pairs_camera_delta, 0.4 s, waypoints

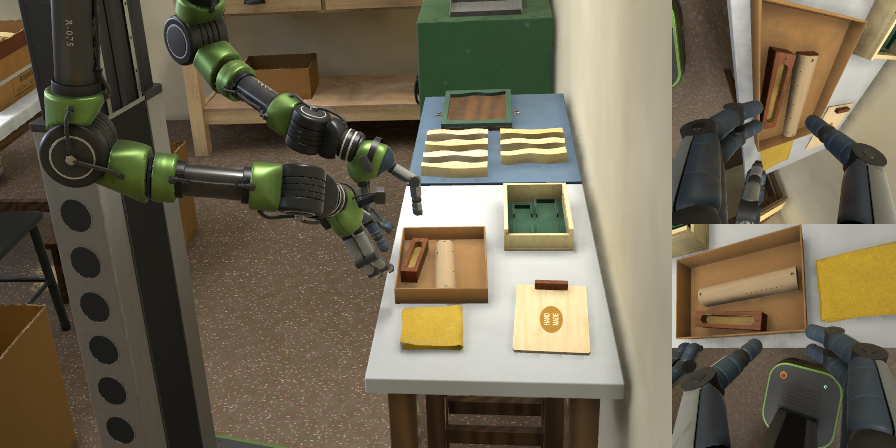R 79 56 1645, 57 68 46, -7 60 -80, 45, tips 0 -32 145, 12 30 147, -12 30 147. L 120 -15 1758, 50 86 7, 84 -47 -27, 45, tips 0 32 145, 12 -30 147, -12 -30 147. Base. Camera 826, -7 -91 -42

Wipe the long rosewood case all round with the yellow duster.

R: position x=+1 y=+1 z=-1 grip=+1 thumb thumb_x=+0 thumb_y=-1 thumb_z=+0 index index_x=+0 index_y=+0 index_z=+0 middle middle_x=+0 middle_y=+0 middle_z=+0 | L: position x=+1 y=+1 z=-1 rotation rx=-0.1 ry=-0.1 rz=-0.6 grip=+1 thumb thumb_x=+0 thumb_y=+0 thumb_z=+0 index index_x=+0 index_y=+0 index_z=+0 middle middle_x=+0 middle_y=+0 middle_z=+0 | base forward=+71 left=-71 turn_left=+1.7
